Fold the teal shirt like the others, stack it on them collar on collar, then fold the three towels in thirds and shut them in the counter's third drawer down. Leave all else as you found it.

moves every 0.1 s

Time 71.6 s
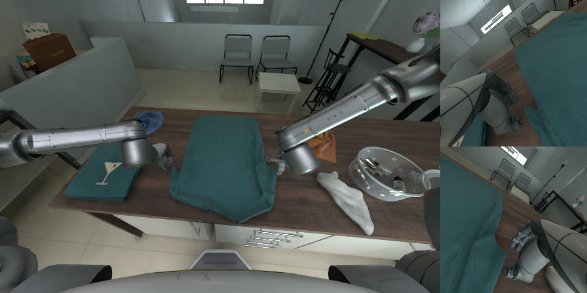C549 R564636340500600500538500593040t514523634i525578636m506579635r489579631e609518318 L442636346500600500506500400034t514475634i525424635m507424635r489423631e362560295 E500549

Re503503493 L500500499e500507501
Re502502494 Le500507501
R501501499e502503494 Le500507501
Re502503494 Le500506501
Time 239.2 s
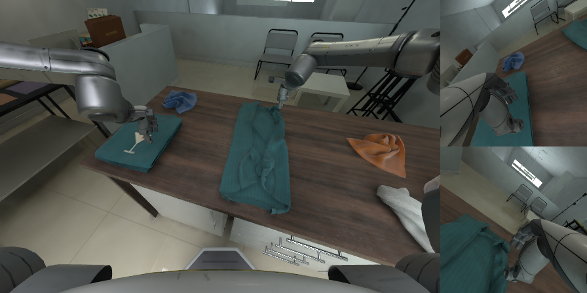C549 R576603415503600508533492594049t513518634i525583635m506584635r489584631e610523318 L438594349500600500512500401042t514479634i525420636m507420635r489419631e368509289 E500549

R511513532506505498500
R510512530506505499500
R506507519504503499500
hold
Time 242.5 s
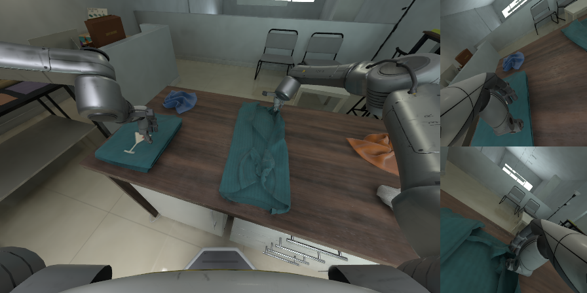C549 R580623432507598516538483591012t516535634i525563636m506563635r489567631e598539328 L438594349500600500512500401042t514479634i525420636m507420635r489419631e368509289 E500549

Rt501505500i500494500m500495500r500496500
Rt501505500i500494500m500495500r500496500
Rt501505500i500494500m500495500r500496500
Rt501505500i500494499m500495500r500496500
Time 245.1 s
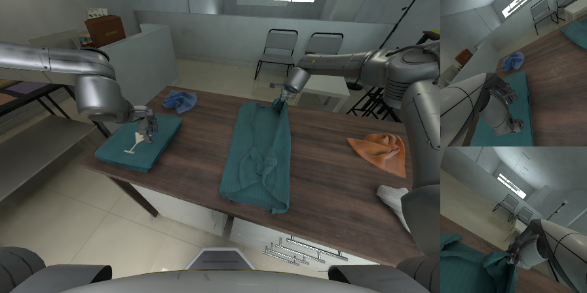C549 R588610436511596526537471588000t517542635i526553635m505554636r489551631e603532325 L438595349500600500512500401042t514479634i525420636m507420635r489419631e368509289 E500549

R521492500503500499500t506545475
R522492500503500499500t506545475
R520492500503500499500t506545475
R514494499503500499500t506545475
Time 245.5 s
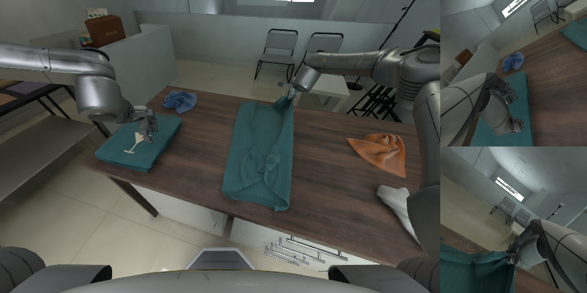C549 R598606437513594531536467587000t517542635i526553635m505554636r489551631e607532322 L438594349500600500512500401042t514479634i525420636m507420635r489419631e368509289 E500549

Rt506545475
R500498499t506545475
Rt506545475
Rt506545475
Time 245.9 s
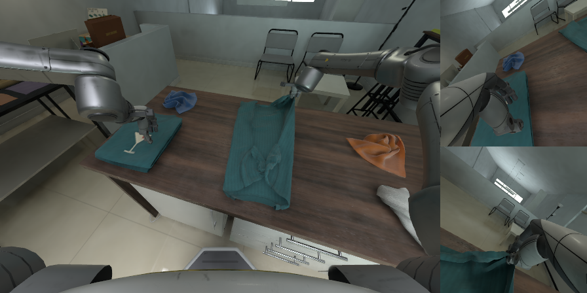C549 R600605437513594532536465586000t517542635i526553635m505553636r489551631e607531322 L438594349500600500512500401042t514479634i525420636m507420635r489419631e368509289 E500549

Rt506545475
Rt506545475
Rt506545475
Rt506545475
Rt506545475
Rt506545475
R502502498t506545475
R505507499t506545475
R507511499t506545475
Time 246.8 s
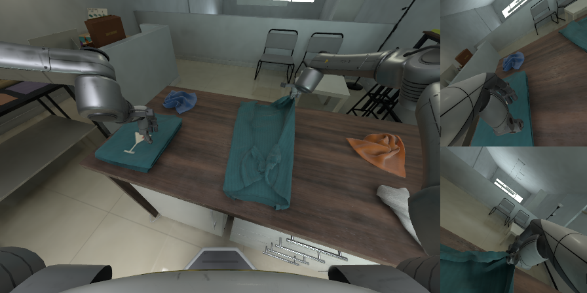C549 R600607437513594532536465586000t517542635i526553635m505553636r489551631e608532322 L438594349500600500512500401042t514479634i525420636m507420635r489419631e368509289 E500549

R508512499499500500500t506545475
R508512499t506545475
R508513499500501500500t506545475
R507513499t506545475
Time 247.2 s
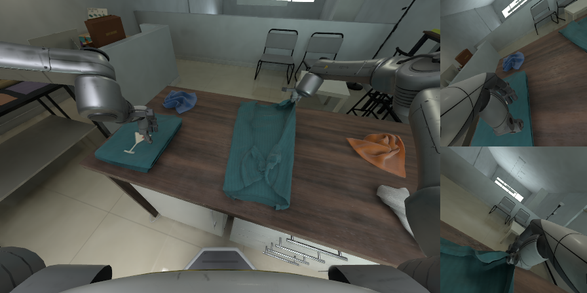C549 R604613437513594531537466587000t517542635i526553635m505554636r489551631e608536322 L438594349500600500512500401042t514479634i525420636m507420635r489419631e368509289 E500549

R504515500t506545475
R501518500t506545475
R500518501t506545475
R500518501t506545475
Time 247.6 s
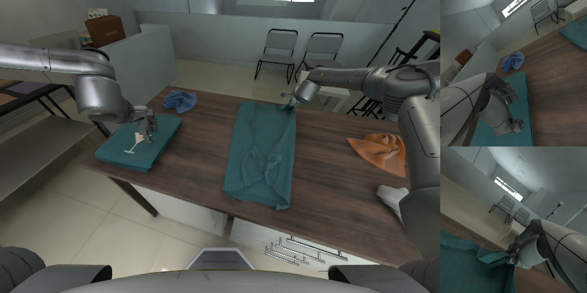C549 R605620438513594531537466587000t517542635i526553635m505554636r489551631e606541324 L438594349500600500512500401042t514479634i525420636m507420635r489419631e368509289 E500549

R501518500t506545475
R500515500t506545475
Rt506545475
Rt506545475
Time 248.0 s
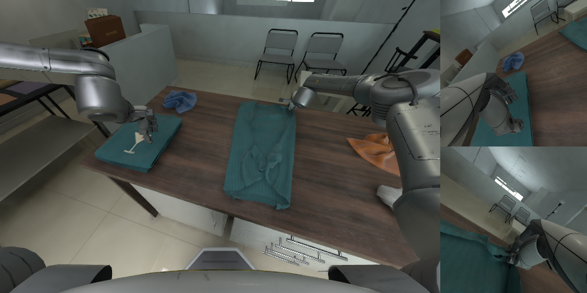C549 R605626439513594531537466587000t517542635i526553635m505553636r489551631e604546325 L438594349500600500512500401042t514479634i525420636m507420635r489419631e368509289 E500549

R500499498t506545475
Rt506545475
Rt506545475
Rt506545475
Rt506545475
R498495499t506545475
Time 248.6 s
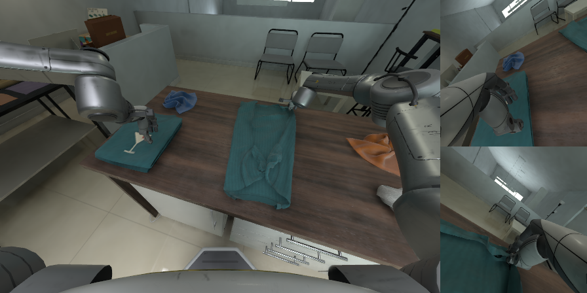C549 R605626439513594531537466586000t517542635i526553635m505553636r489551631e604546325 L438594349500600500512500401042t514479634i525420636m507420635r489419631e368509289 E500549

R495487499501500499500t506545475
R492481500t506545475
R491479500502499499500t506545475
R490483500t506545475
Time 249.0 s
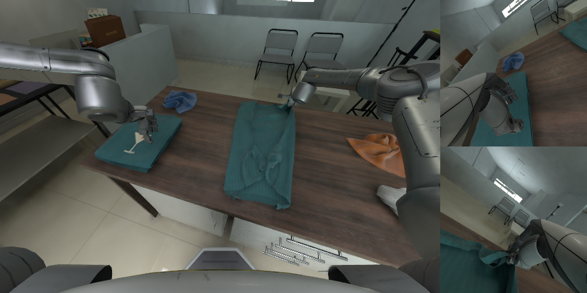C549 R602619439514593533536464586000t517542635i526553635m505553636r489551631e604541325 L438594349500600500512500401042t514479634i525420636m507420635r489419631e368509289 E500549

R488490502t506545475
R485496503501500499500t506545475
R485497504502500499500t506545475
R485496504t506545475
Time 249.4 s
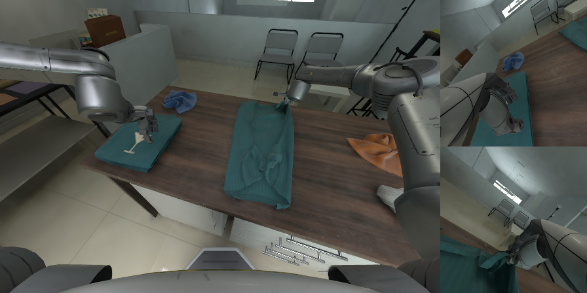C549 R596617441515593535536462585000t517542635i526553635m505553636r489551631e601540326 L438595349500600500512500401042t514479634i525420636m507420635r489419631e368509289 E500549

R485496504501500500500t506545475
R485498504502500499500t506545475
R486502504t506545475
R486505504t506545475
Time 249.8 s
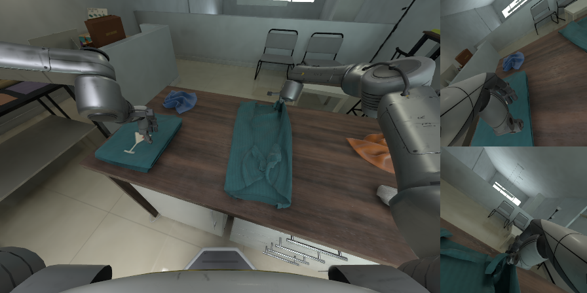C549 R590618444516592536535460585000t517542635i526553635m505553636r489551631e597541329 L438594349500600500512500401042t514479634i525420636m507420635r489419631e368509289 E500549

R487506504501500500500t506545475
R487506504t506545475
R487505504t506545475
R488507504501500500500t506545475
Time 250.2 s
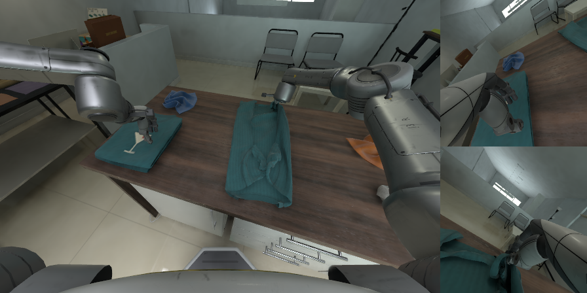C549 R585620446516592537535460585000t517542635i526553635m505553636r489551631e592544331 L438594349500600500512500401042t514479634i525420636m507420635r489419631e368509289 E500549

R491509503t506545475
R493511502t506545475
R493512502t506545475
R495509502t506545475
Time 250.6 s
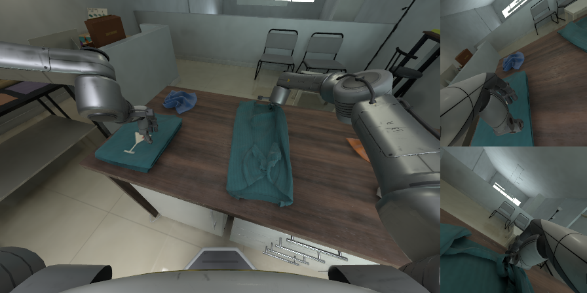C549 R582625448516591537535460584000t517542635i526553635m505553636r489551631e587549332 L438594349500600500512500401042t514479634i525420636m507420635r489419631e368509289 E500549

R498504500t506545475
Rt506545475
Rt506545475
Rt506545475
Rt506545475
R500500498t506545475
Rt506545475
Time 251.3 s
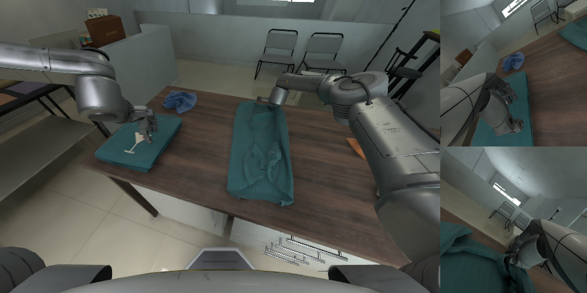C549 R581626448516591537535459584000t517542635i526553635m505553636r489551631e586550333 L438594349500600500512500401042t514479634i525420636m507420635r489419631e368509289 E500549

Rt506545475
Rt506545475
Rt506545475
Rt506545475
Rt506545475
Rt506545475
Rt506545475
Rt506545475
Rt506545475
Rt506545475
Rt506545475
Rt506545475
Rt506545475
Rt506545475
Rt506545475
Rt506545475
Rt506545475
Rt506545475
Rt506545475
Rt506545475
Rt506545475
Rt506545475
Rt506545475
Rt506545475
Rt506545475
Rt506545475
Rt506545475
Rt506545475
Rt506545475
Rt506545475
Rt506545475
Rt506545475
Rt506545475
Rt506545475
Rt506545475
Rt506545475
Rt506545475
Rt506545475
Rt506545475
Rt506545475
Rt506545475
Rt506545475
Rt506545475
Rt506545475
Rt506545475
Rt506545475
Rt506545475
Rt506545475
Rt506545475
Rt506545475
Rt506545475
Rt506545475
Rt506545475
Rt506543477i493477488m500487493r500501500
Rt503527487i496490495m501497496r500507501
Rt499502497i500508500m501512499r500515501
Rt498486499i500517501m500517500r500519501
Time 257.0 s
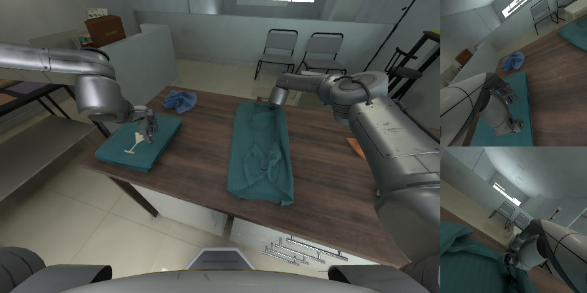C549 R581626448516591537535459584000t517544633i525558636m507560635r489562632e586550333 L438594349500600500512500401042t514479634i525420636m507420635r489419631e368509289 E500549

Rt497482500i500520501m500516500r500512500
Rt497480500i499515499m500511500r500509499
Rt497484500i500505499m500504500
Rt498487500
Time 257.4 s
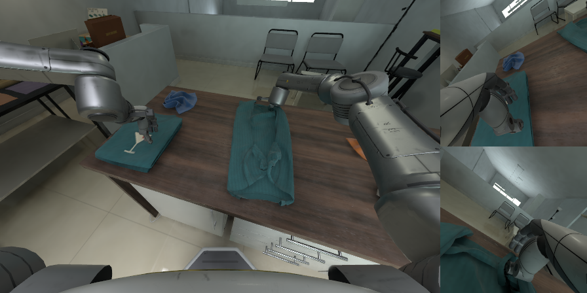C549 R581626448516591537535459584030t515528632i525575635m507574635r489574631e586550333 L438594349500600500512500401042t514479634i525420636m507420635r489419631e368509289 E500549

Rt498489501
Rt498491502i500499500
hold
Rt498492503
hold
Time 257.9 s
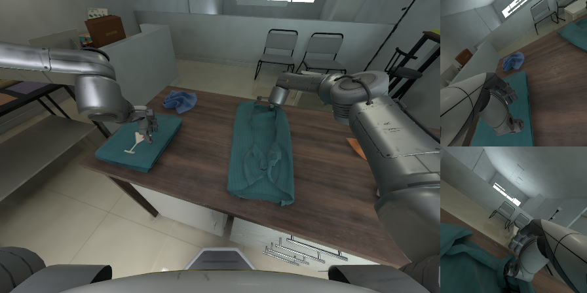C549 R581625449516591537535459584030t515527634i525574635m507574635r489574631e586550333 L438595349500600500512500401042t514479634i525420636m507420635r489419631e368509290 E500549

hold
hold
R502482500t498489501i500502500m500502500r500503500 Lt500501500i500499500m500499500r500499500
R503462498t497485501i500506500m500506500r500506500
R497457485497498501500t498489500i500507500m500507500r500507500
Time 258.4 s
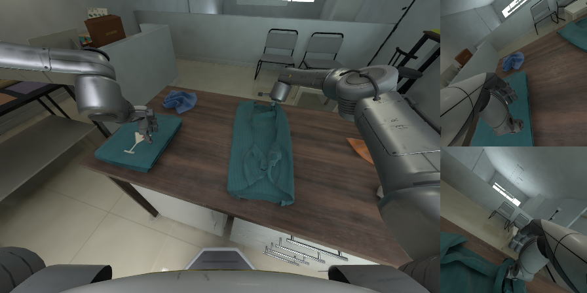C549 R581618448516591537535459584042t513517635i525576635m507576635r489577631e588545332 L438595349500600500512500401044t514479634i525419636m507419635r489419631e368509289 E500549

R490467468493495502500t500501499
R487473461491493503500t501506499e526465485
R487475461490493504500e524470484
R486475461489493504500
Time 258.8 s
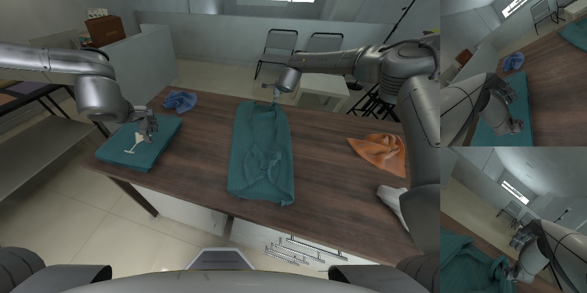C549 R576606435510595529529470591046t513519634i525581635m507581635r489582631e600529326 L438594349500600500512500401044t514479634i525419636m507419635r489418631e368509289 E500549

R485477461489493503500 L501500500
R484485458492494502500t500501500 L505500499500501500500
R483494455494495502500 L509501498500502500500
R483499454495496501500 L511502498500502500500
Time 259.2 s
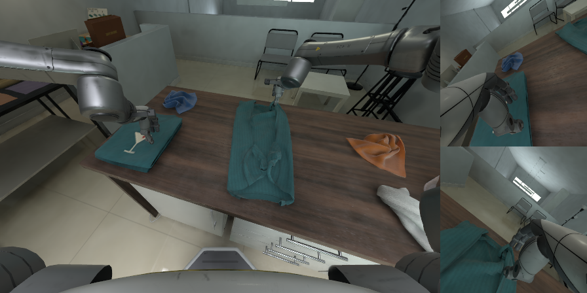C549 R569600417505598519522481596045t514520634i525581635m507581635r489582631e609520318 L440595349500600500511500401044t514479634i525419636m507419635r489418631e369509291 E500549

R482500454495496501500 L512502498500502500500
R482500454496495501500 L512502498500502500500
R482499453496495501500 L512502498500502500500
R482499453495496500500e506489491 L512503498500502500500
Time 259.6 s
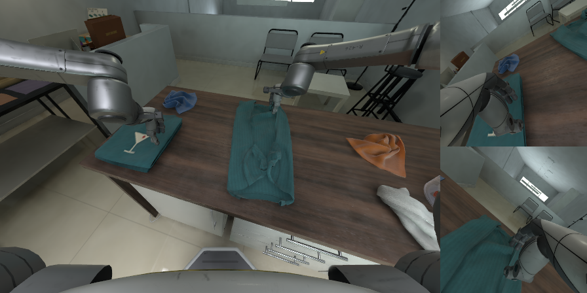C549 R562600398503599514516486598044t514520634i525581635m507581635r489582631e614515312 L445596348500600500508500400044t514479634i525419636m507419635r489418631e372509295 E500549

R482499454495496500500e504489492 L511503499501502500500
R481500454496496501500e504492493 L511502499501502500500
R482500454496496501500e504494493 L511502499500502500500
R482500454495495500500e502494495 L512502498500502500500
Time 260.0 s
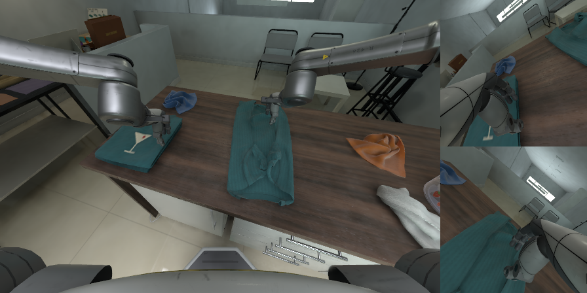C549 R554600379502600509510491599044t514520634i525581635m507581635r489582631e617511308 L449597348500600500505500400044t514479634i525419636m507419635r489418631e375509299 E500549

R482500454495495500500e501494496 L511502498500502500500
R482500454496496501500e500494497 L511502498500502500500
R482500453496496501500 L511502499500502500500
R481500454496496500500 L511502499500502500500
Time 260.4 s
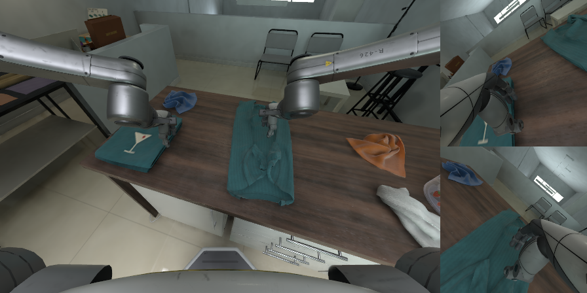C549 R547600360501600504504496600044t514520634i525581635m507581635r489582631e617508306 L454599348500600500502500400044t514479634i525419636m507419635r489418631e378509303 E500549

R482500457496496500500 L511502498500502500500
R489500472497497500500 L507501498
R496500489
hold
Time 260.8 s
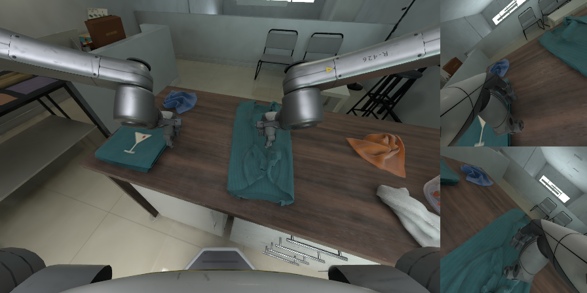C549 R542600348501600501500499600044t514520634i525581635m507581635r489582631e616507306 L457599348500600500501500400044t514479634i525419636m507419635r489418631e381509306 E500549

hold
hold
hold
L499499499
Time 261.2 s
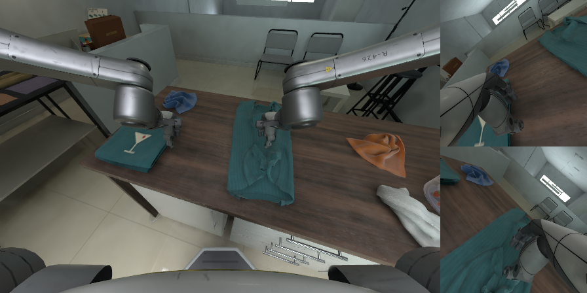C549 R542600348501600500500500600044t514520634i525581635m507581635r489582631e616507306 L457599348500600500501500400044t514479634i525419636m507419635r489418631e381509306 E500549

hold
hold
hold
B496498497
B486494488
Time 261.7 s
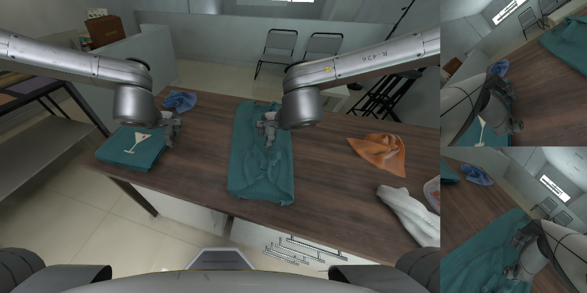C549 R542600348501600500500500600044t514520634i525581635m507581635r489582631e617507306 L457599348500600500501500400044t514479634i525419636m507419635r489418631e381509305 E500549

B472489475
R503497494 B459484464
L504496494 B450481457
B447480455
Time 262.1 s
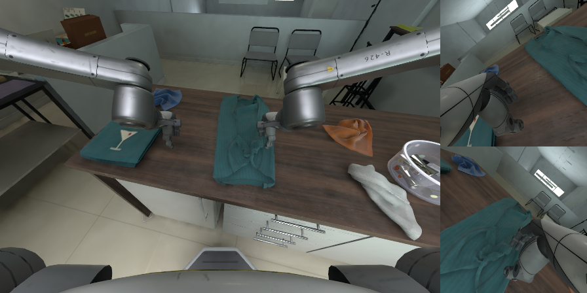C549 R542600347501600500500500600044t514520634i525581635m507581635r489582631e617507305 L457599347500600500500500400044t514479634i525419636m507419635r489418631e381509304 E500549

B451481458
B461485466
B474490477
B489496489
